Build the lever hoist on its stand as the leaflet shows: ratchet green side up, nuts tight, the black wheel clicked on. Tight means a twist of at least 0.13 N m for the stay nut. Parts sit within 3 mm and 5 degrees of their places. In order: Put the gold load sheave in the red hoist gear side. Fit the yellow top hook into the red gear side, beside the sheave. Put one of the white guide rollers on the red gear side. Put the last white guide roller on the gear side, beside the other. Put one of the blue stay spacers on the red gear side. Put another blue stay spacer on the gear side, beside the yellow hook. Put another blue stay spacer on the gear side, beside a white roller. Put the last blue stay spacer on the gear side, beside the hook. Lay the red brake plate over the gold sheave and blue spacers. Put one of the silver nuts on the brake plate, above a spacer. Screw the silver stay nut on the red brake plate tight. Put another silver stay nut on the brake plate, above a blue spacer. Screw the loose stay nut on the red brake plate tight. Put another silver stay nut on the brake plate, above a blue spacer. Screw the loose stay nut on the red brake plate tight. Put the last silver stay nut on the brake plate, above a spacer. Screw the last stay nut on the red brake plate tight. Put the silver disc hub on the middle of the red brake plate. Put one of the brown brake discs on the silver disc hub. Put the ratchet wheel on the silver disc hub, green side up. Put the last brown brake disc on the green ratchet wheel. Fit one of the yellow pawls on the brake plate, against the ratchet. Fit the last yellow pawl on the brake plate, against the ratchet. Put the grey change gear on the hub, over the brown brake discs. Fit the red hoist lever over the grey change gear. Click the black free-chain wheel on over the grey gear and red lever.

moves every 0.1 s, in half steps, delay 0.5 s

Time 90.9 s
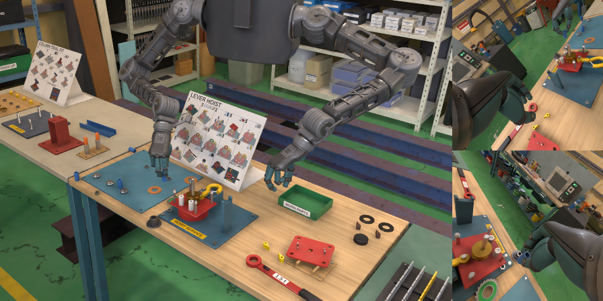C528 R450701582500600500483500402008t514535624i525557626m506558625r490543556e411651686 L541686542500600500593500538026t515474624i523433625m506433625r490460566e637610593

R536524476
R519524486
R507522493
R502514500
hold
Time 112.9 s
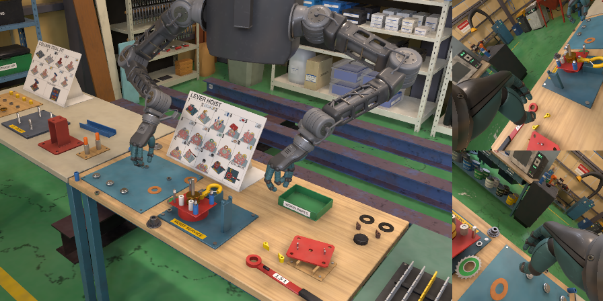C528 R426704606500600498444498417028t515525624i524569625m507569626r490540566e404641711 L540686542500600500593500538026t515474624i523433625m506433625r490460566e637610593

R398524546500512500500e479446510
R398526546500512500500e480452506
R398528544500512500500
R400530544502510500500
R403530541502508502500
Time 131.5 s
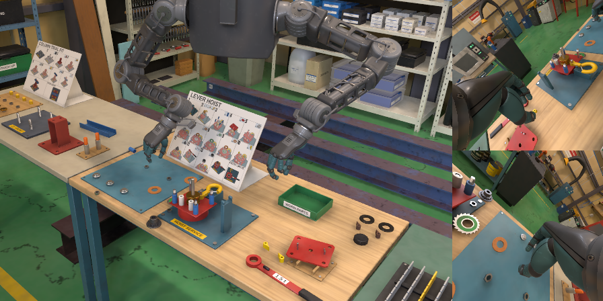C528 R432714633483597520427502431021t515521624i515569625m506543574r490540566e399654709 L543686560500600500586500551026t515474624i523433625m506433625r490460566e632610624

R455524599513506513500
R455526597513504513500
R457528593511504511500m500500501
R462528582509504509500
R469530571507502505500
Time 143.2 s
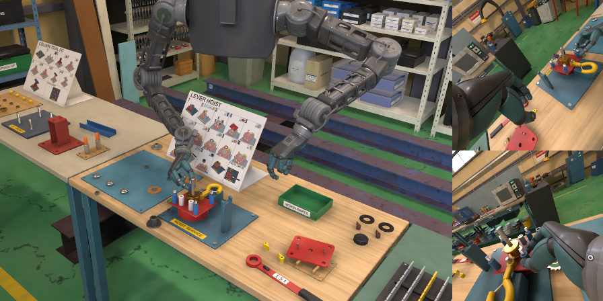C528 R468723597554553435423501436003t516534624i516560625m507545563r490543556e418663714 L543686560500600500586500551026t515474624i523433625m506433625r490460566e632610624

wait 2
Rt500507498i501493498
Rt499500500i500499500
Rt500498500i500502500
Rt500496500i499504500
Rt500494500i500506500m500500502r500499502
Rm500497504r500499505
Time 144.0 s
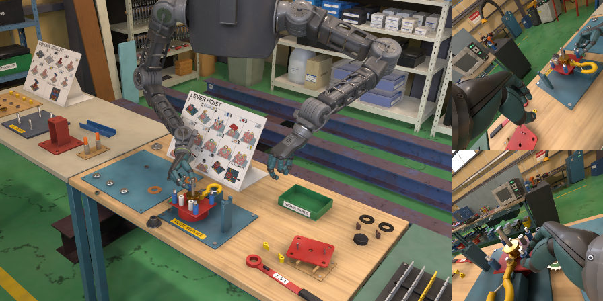C528 R468723597554553435423501436004t516534624i516560625m507545563r490543556e418663714 L543686560500600500586500551026t515474624i523433625m506433625r490460566e632610624

Rm500499507r500499505
Rm500500506r500499505
Rm500501505r500499505
Rm499500504r500498504
hold
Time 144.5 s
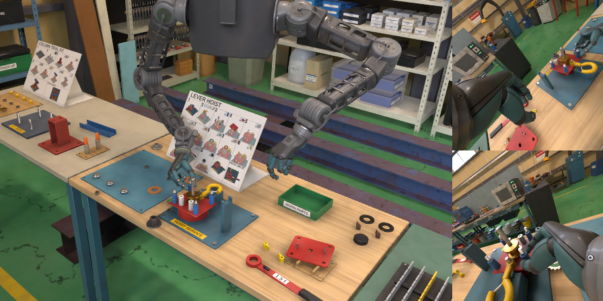C528 R468724597554554435423501436011t515529624i515565625m507545563r490543556e418663714 L543686560500600500586500551026t515474624i523433625m506433625r490460566e632610624

Rm500500502
Rr500500501
R500496500t500498500i500502500
R500474500
R500450500
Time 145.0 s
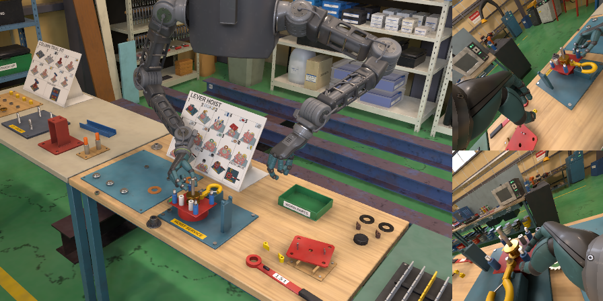C528 R468723597554554435423501436014t515526624i516568625m506543573r490540565e418663714 L543686560500600500586500551026t515474624i523433625m506433625r490460566e632610624

R502434500503494506500i499500500
R508430499503488514500e453482488
R516440496506480522500
R524456494510476525500
R527470493511474527500
R527474493511474529500
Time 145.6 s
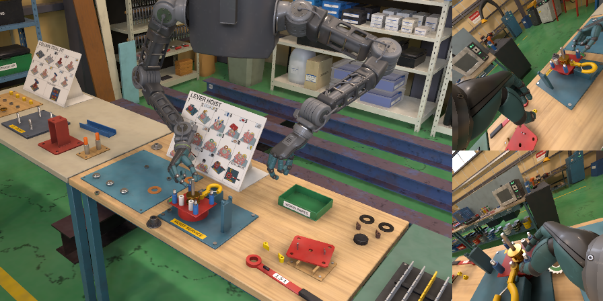C528 R468717597554554435423501436017t515524624i516570625m507543574r490540566e416662715 L543686560500600500586500551026t515474624i523433625m506433625r490460566e632610624

R528478495511474529500
R528480495511474527500
R530482495511474527500
R530482495511474527500
R532480495511474527500
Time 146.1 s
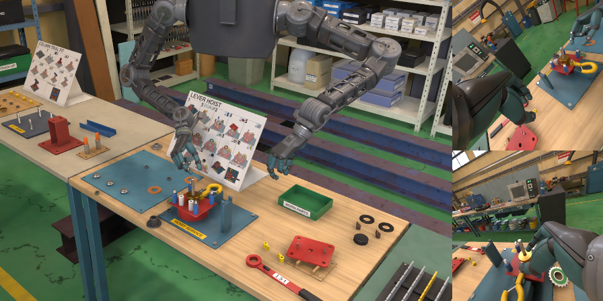C528 R473705596553568450437492423017t515524624i515569625m507543574r490540566e406658708 L543686560500600500586500551026t515474624i523433625m506433625r490460566e632610624

R532482495511474527500e496494440
R532484495510476525500e502496442
R530486495508480523500e507498447
R528488497508484519500e512502457
R526490496507486515500
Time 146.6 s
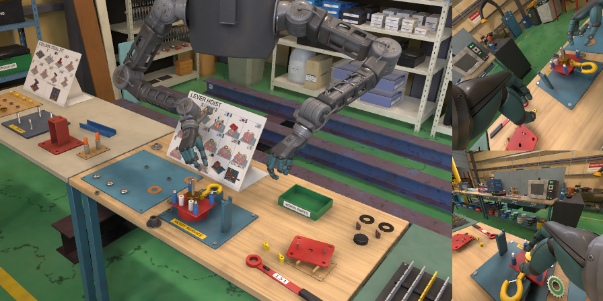C528 R480701596543584467458487410017t515524624i515569625m507543574r490540566e402657696 L543686560500600500586500551026t515474624i523433625m506433625r490460566e632610624

R522492496505490512500
R516492496503492508500
R510496501
hold
hold
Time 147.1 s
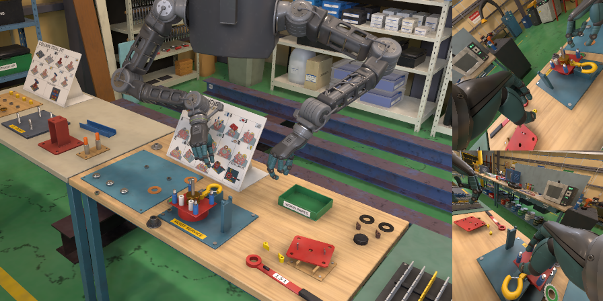C528 R487698595530593481477487403017t515524624i515569625m507543574r490540566e403656683 L543686560500600500586500551026t515474624i523433625m506433625r490460566e632610624

hold
hold
B501502500
B504507500
B508516500
B512525500
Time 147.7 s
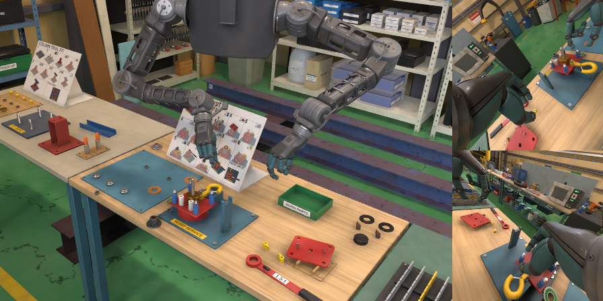C528 R490697595526595484483488402017t515524624i515569625m507543574r490540566e405657678 L543686560500600500586500551026t515474624i523433625m506433625r490460566e632610624

R504500498 B516534500
B520541500
B524548500
B527554500
B529560500
B531564500
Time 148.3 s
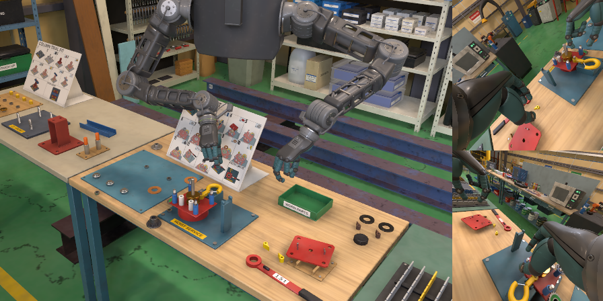C528 R496697590527595484483488402017t515524624i515569625m507543574r490540566e410657675 L549686555500600500586500551026t515474624i523433625m506433625r490460566e636610620

B533566500
B533567501
B533567501
B533567500
B532565500
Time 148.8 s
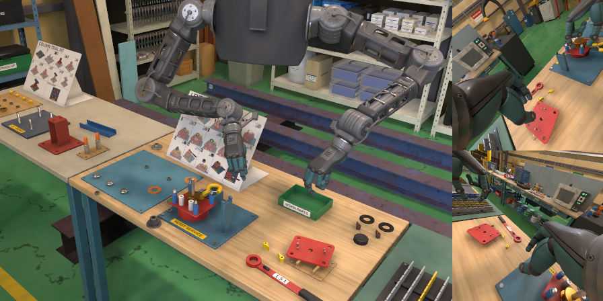C528 R518697571527595484483488402017t515524624i515569625m507543574r490540566e431657657 L571686536500600500586500551026t515474624i523433625m506433625r490460566e657610602

B530561500
B528556500
B525551500
B522546500
B519538500
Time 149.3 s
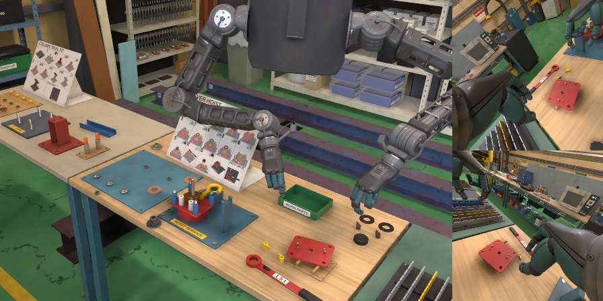C528 R547697547527595484483488402017t515524624i515569625m507543574r490540566e459657633 L600686512500600500586500551026t515474624i523433625m506433625r490460566e686610578

B515530500
B510521500
B506513500
B503505497
B500501486
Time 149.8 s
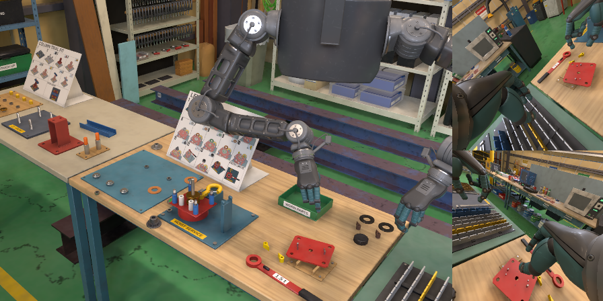C528 R570697528527595484483488402017t515524624i515569625m507543574r490540566e483657613 L623686493500600500586500551026t515474624i523433625m506433625r490460566e710610559

B499499468
B500499450
B501500438
B500501432
B500501434
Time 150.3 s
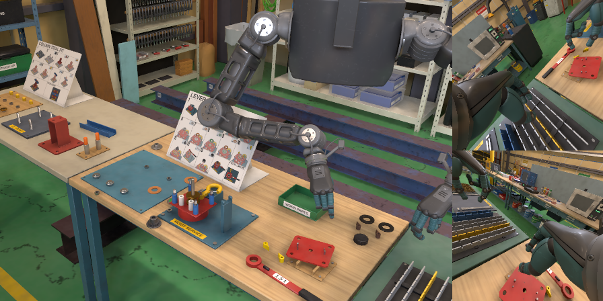C528 R576697522526595484482488402017t515524624i515569625m507543574r490540566e492657606 L629686487500600500586500550026t515474624i523433625m506433625r490460566e718610551

B500500442
B500500457
B500500476
hold
hold
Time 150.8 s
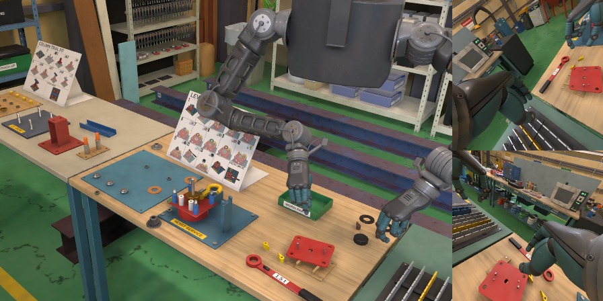C528 R558697528523595479464488407017t515524624i515569625m507543574r490540566e491657624 L603686483500600500594500533026t515474624i523433625m506433625r490460566e705610531

hold
hold
hold
hold
Lt500505501i500493502m499504497
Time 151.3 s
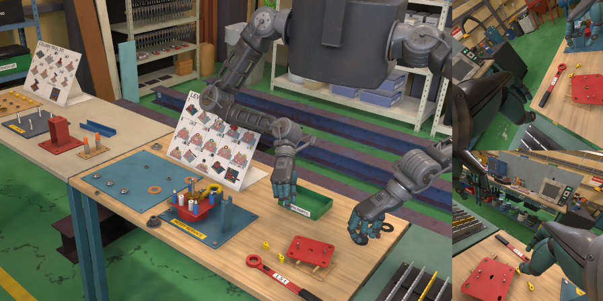C528 R548697532521595477455488412017t515524624i515569625m507543574r490540566e492657637 L589686482500600500597500523026t515474624i523433625m506433625r490460566e692610518

Lt500517502i498480503m499517484
Lt501527501i496473501m499523467
Lt501529498i496471496m500517458
Lt500522497i494482496m501506471
Lm501500485
Lm501499494
hold
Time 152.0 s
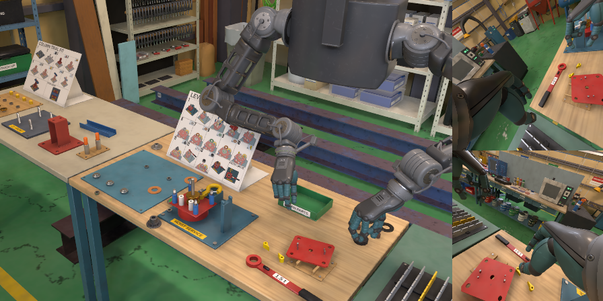C528 R549697532521595477455488412017t515524624i515569625m507543574r490540566e492657637 L589686483500600500597500523033t515480626i523423628m506440619r490460566e693610518

Lm500500499
hold
R500502500 L500502502t500492501i499508501
R498512502 L498510520502492502500t500484501i499516501
R498524504 L496522541502484504500t500485501i500515501
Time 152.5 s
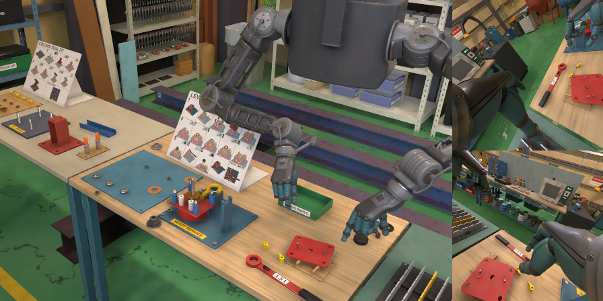C528 R549697532521595477455488412017t515524624i515569625m507543574r490540566e492657637 L589686483500600500597500523071t515512623i516395624m506456576r490460566e693610518

R499534506 L495536557505474508500t500488500i500513500
R499538506 L494542563505468510500t500488500i500513500
R499544506 L494542561505464512500t500487500i500512500
R497548506 L492540559505462514500t500488500i500512500
R496550504 L495540553507460513500t500490500i500505500
R498548504e506504503 L495540549507460513500t500493500i500505500
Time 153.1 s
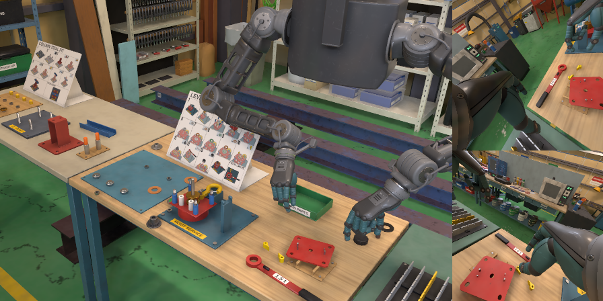C528 R548700533521595477455488412017t515524624i515569625m507543574r490540566e492657637 L589689488498600501595502530047t515496624i515411625m506456575r490460566e693610519

R498546504e506504501 L494542545505460512500t500501500i500504500
R498540502500502500500e508504499 L494546545505462512500t501495499i501511499m500500498r500500498
R498538502 L496550543505462512500t500498500i500502500m500500499r500500501
R500534500 L498554540505462512500t501491498i501506498m500500499r500500499
R500530500 L497556534505466510500t500500501i499496500m500500501r500500501
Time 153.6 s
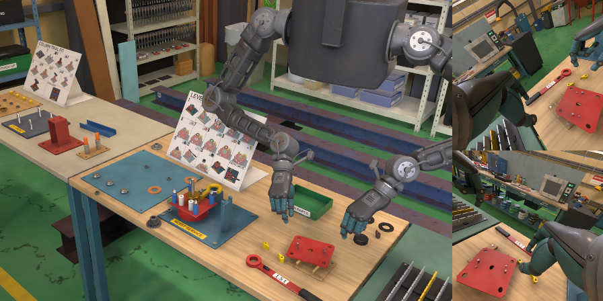C528 R548711534521595477455488412017t515524624i515569625m507543574r490540566e494658640 L587699502487599505580508559022t515479625i515427625m506457574r490460566e696617525

R500526502 L497554528505470510500t500502501
R500520500 L500552518503476508500
R500516500 L499550514503480506500t500501500
R500512500 L499540508502488504500
R498512500 L500528502502494502500
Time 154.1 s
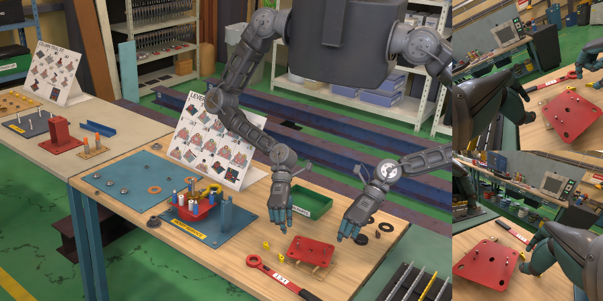C528 R547721534520595477454489412017t515524624i515569625m507543574r490540566e496660640 L585711513475597503556512582011t515473624i516435624m506457573r490460565e696632535

L502514500500498500500
R500502498 L500506500
hold
hold
hold
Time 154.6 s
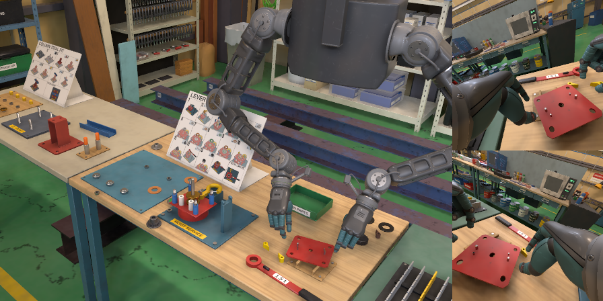C528 R547726535520595477454489412017t515524624i515569625m507543574r490540566e498661641 L585723516469595502540511591017t515476625i515431625m506457574r490460566e693643545

R502514502 L502514502
R502528502500498500500 L504528504500498500500e494508505
R504540504 L505538506
R504538502 L500536504
R506538499 L496532504
R510532497e515506489 L490528505
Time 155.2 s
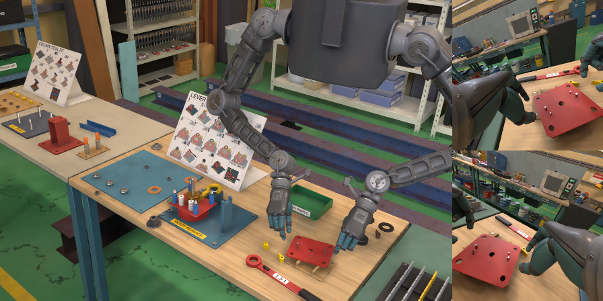C528 R547726534520595477454489412017t515524624i515569625m507543574r490540566e499661641 L585725516469595501540511591017t515476625i515431625m506457574r490460566e692644546

R515520493 L485518507
R519506488 L481510508
R517502490 L481504510
R517498492 L483502510
Rt503500500i501500500 L483500510i501500501
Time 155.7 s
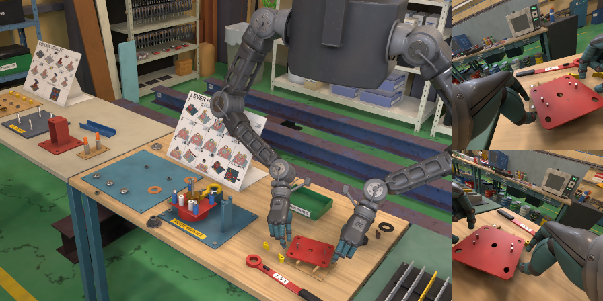C528 R548736535521595477455489412017t515524624i515569625m507543574r490540566e502662640 L585733517469595501539511591017t515476625i515431625m506457574r490460566e690647548

Rt504500500 Lt504500500
Rt505500500 L485500509502502504500t505500500
hold
Rt506500501 Lt506500500
R514488495t507500501 L485490509
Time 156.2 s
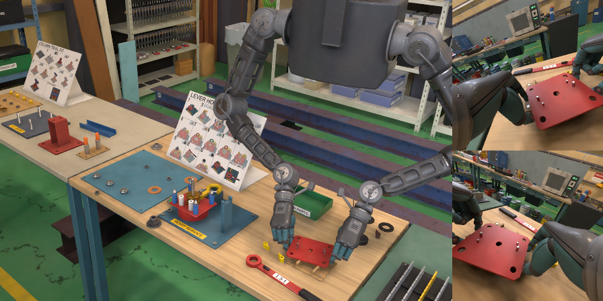C528 R551738533520595477454489412017t512524624i514569625m507543574r490540566e505663638 L583735518470596500538512592017t512476624i514431625m506457574r490460566e687650550

R514472495 L483474510t507500500
R512450495t508500500i502499500 L481452510t508500500i502501500
R510430497 L477432510
R504420500498500498500t508500500e472488505 L471422511502506504500t508500501e507480473
R498418502498504498500t509500500e473486507 L463420510502508504500t509500501e501482470
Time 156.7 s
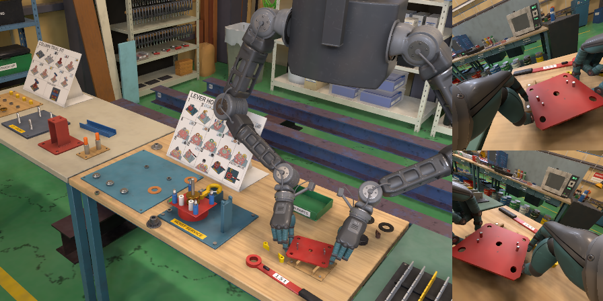C528 R551738533520595477454489412017t512524624i514570625m507543574r490540566e505663638 L583735518470595500538512592017t512476624i514430626m506457574r490460566e687650550

R490420505498506498500t509500501i502498500e475488510 L455422510500510502500e493488471
R485424507498508496500t509499501e477488514 L447426513502512502500t510500500
R475432512500508496500t510499501 L439432516502514504500i502502500
R467438513498510498500 L429438517502514504500t511500500
R461444516498510498500t510500500 L423446519502514504500
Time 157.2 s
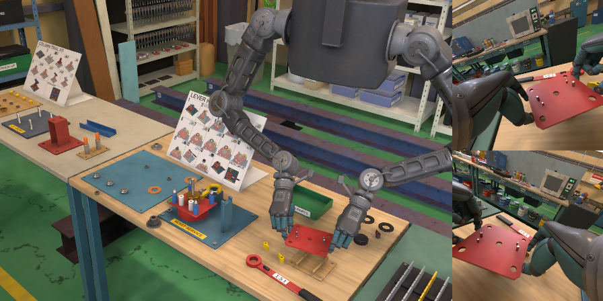C528 R548725534519596477453489412017t513525624i514570625m507543574r490540566e500662640 L580723519470595501539511591017t513475624i514430626m506457574r490460566e690647547

R458452518498512498500t511500500i503498500 L418452522502516504500t512500500
R454458518498512496500 L414456522502516504500
R451466517498510496500e468474525 L412462524502516504500t512500500i502502499
R447472517498510498500 L410470529502514504500t513500500
R445476517498510498500 L408476529502514504500e424526487
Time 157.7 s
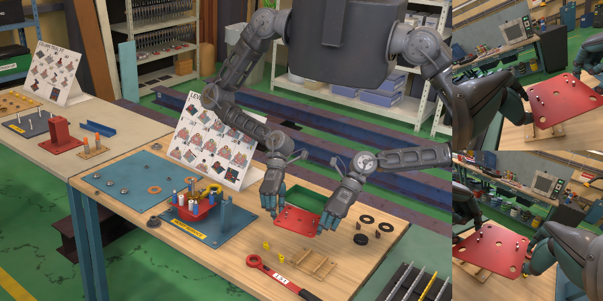C528 R539709538516596476445488417017t513524625i514570625m507543574r490540566e493658644 L570707519471596503547512587017t513476624i515430626m506457574r490460566e686645541

R451482517498508498500t511500500 L414482528502512504500i502501500e425522489
R457488512498506496500 L422486528502510504500t505496500i501502500
R467492507i502497500 L434492526t503492499i501506499m500500497r500500498
R480494502498502498500 L448494523502506504500t503491499i501507499r500500497
R492494499 L464494520t504494499m500500497r500500497
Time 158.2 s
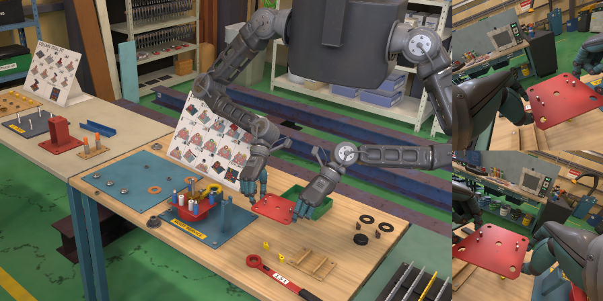C528 R523702544514596474437488423017t514524625i515570625m507543574r490540566e485651652 L552700522471596506557511582017t513476624i515431625m506457574r490460566e673651536

Ri501498500 L477494516t505497499i501506499m500500497r500500497
Ri501499500 Lt505499500i501505499m500500497r500500497
Lt505500501i501504500r500499498
Rt508502499 Lt506501501r500499500
Li501504500m500500501r500500501
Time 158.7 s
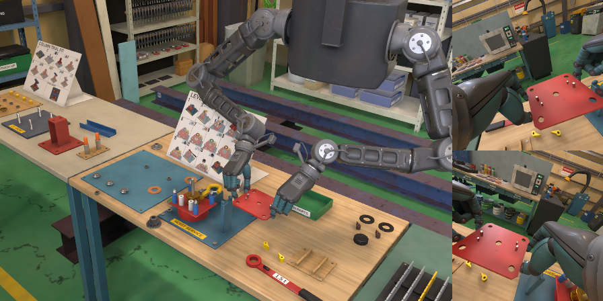C528 R511701548512596473433488427018t516523625i515569626m507543574r490540566e479644659 L538699525471595508561512579014t510472624i514430625m506456571r490460564e659655535

Rt507502499i502500500 Lt506501500m500500502r500500502 B499494500
Li501504499m500500503 B497482500
Lt506502501r500500502 B495468500
R506492495t506502500 Li501503500m500500502 B493456500
L486494519i501503500r500501502 B491446501
Rt506502500 B490439501
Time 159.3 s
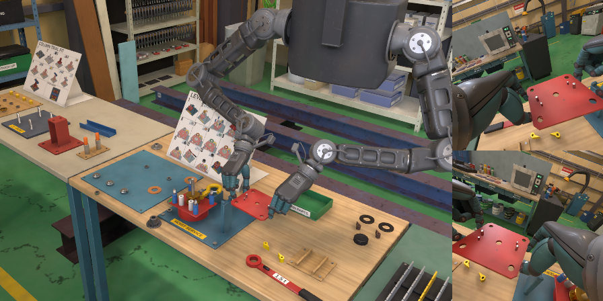C528 R510701548512596473433488427017t517523624i515568625m507543574r490540566e479644660 L537699525471595508561512579015t509473624i514429626m507457568r490459561e658655535

B490434501
Rt506502501i502500500 Lm500500501 B489432500
B489432500
Rt506502500 B489436500
Rt506502500 B491443501
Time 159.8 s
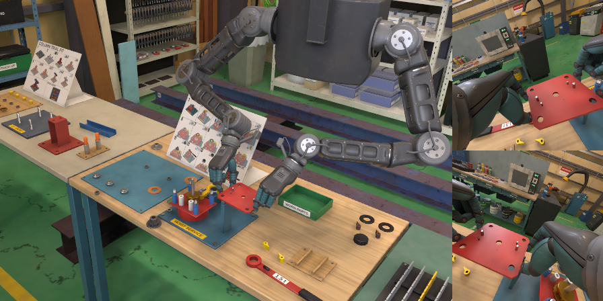C528 R498701559512596473433488427017t516524624i515569625m507543574r490540566e466644670 L525699535471595508561512579016t509473624i514428626m507457571r490459564e645655546

B492452501
Rt506501500 Lm499499501 B494463500
B496476500
B498489500
Rt506501499i502498500
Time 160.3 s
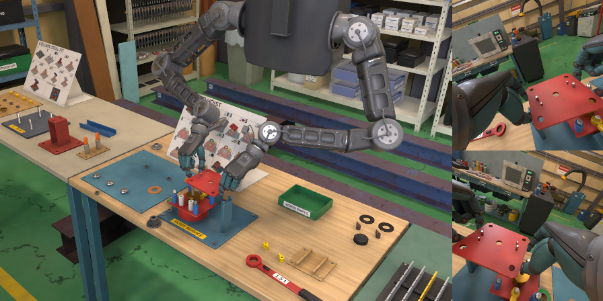C528 R472701581512596473433488427017t515524625i515570625m507543574r490540566e440644692 L499699557471595508560512579016t509473624i514428626m507457572r490460565e620655568

hold
hold
hold
hold
hold
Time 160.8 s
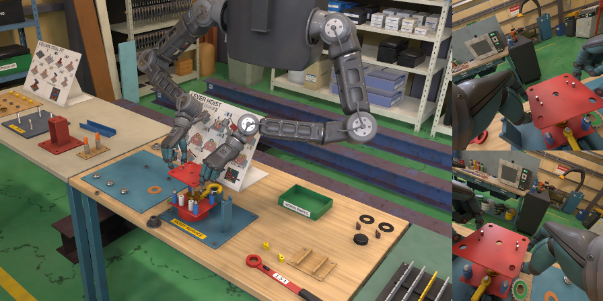C528 R458701592512596473433488427017t515525625i515570625m507543574r490540566e427644703 L485699568471595508560512579016t510474624i514428626m506457573r490460565e607656579

hold
R511500491498498496500 L487500515502504502500
R511506491 L485504513
R511506491t505500501 L485506513
R511502491 L485504513
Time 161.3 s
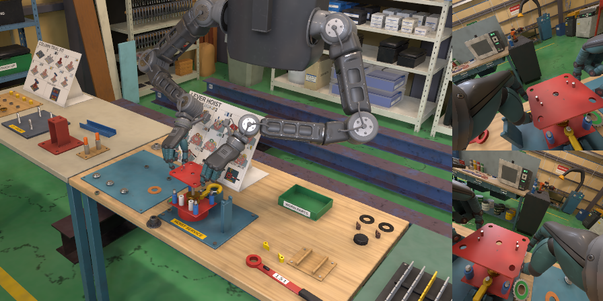C528 R459701591512596473433488427017t515525624i515569625m507543574r490540566e427644702 L486699568471595508560512579016t510474624i514428626m506457573r490460565e607655579

hold
R511496491 L489496515502504502500
R513494491 L489494515
hold
hold
Rt506501500
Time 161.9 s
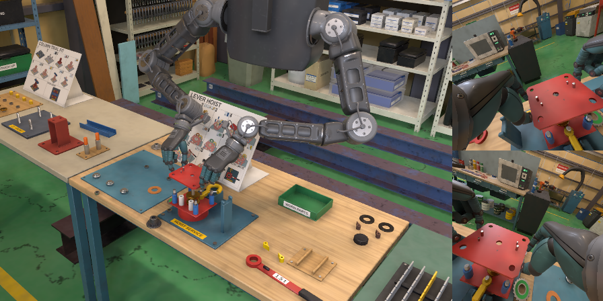C528 R459703591513595473433488427017t515524625i515569625m507543574r490540566e428644703 L486701568472596508560511579016t509474624i514428626m506457573r490460565e606656579

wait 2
R511496491 L490494517
R511498491498494496500t506501499 L490496519500500502500
R511500493498492496500 L490498521500498502500
R509500493496492496500i503498500 L490500523500498502500
R511502491496494496500 L490500519500500502500
R513504491 L490502517
R513504491498496496500 L489506515502502502500
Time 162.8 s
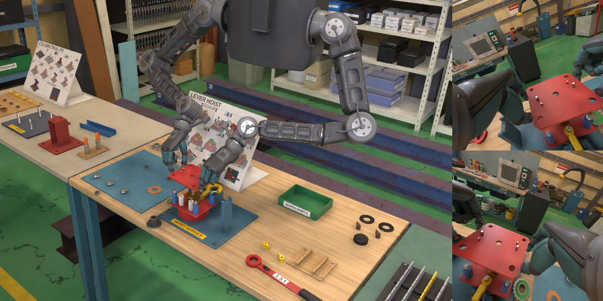C528 R459703591513595473433489427017t515524625i515569625m507543574r490540566e428644703 L486701568472596508561511579016t509474624i514428626m506457573r490460565e606656579

R515504491i502498500 L489506515
R513506491t503500500i501498500 L487506515
R515506493t501504500i501495499m500500499r500500498 L487506513
R513506493t501506500i501493499m500500497r500500497 L487506515
R513506493i501494499m500500497r500500497 L487508515
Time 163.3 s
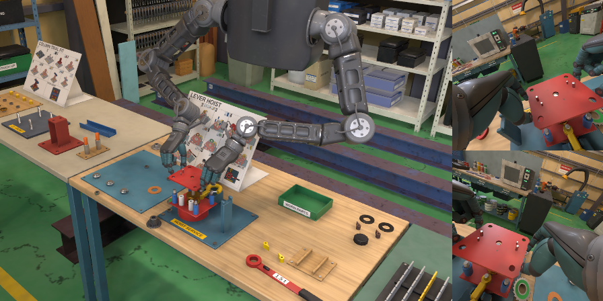C528 R458705591515595473435489425017t515524624i515569625m507543574r490540566e427643703 L486702569473596506558512581016t510474624i514428626m506457573r490460565e605657581

R513506493i501496499m500500497r500500497 L487506515
R513506493t502502500i501498500m500500497r500500497 L487506515
R513506493t502500500r500501498 L487506515
R513506493i501498500m499500500r500501500 L487506515
R513504493t502499500i501498500r500500501 L487506515
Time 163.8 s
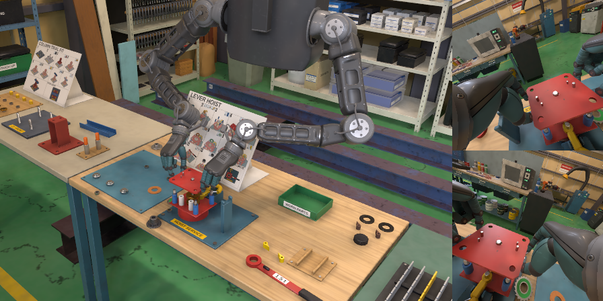C528 R458708591516595473435489425015t514525624i515568625m507543573r490540565e428644703 L486705569473596506558511581016t510474624i514429626m506457573r490460565e605658582

R511504493m500500502r500500502 L487506513
R511506493t502499500i501499499m500500502 L487506513
R511506493m500500502r500500502 L487506513
R511506493i501499500 L487506515
R511506493m500500502 L487506515
